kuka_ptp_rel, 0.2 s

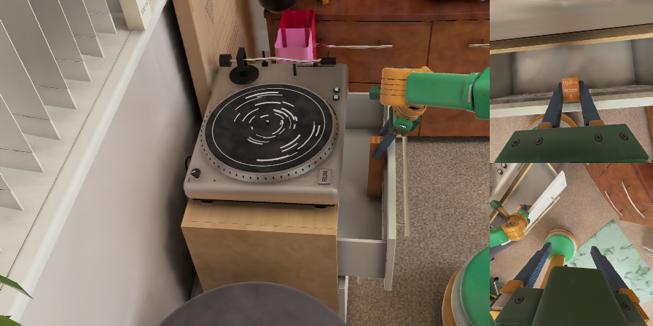R joints 127 26 -96 82 121 -104 58, 359 -105 860, 0 0 -100, 0 -100 0, 80. L joints 74 21 -117 84 52 -70 -51, 409 163 512, 29 31 -91, 73 -68 0, 26. Torso joints 549. Camera -325 869 1556, 63 -30 -72, -55 -83 -13

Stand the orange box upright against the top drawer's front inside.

L: PTP_REL {A1 -0.06, A2 -0.22, A3 0.01, A4 -0.18, A5 0.05, A6 -0.09, A7 -0.02}
L: GRIP(48.3)
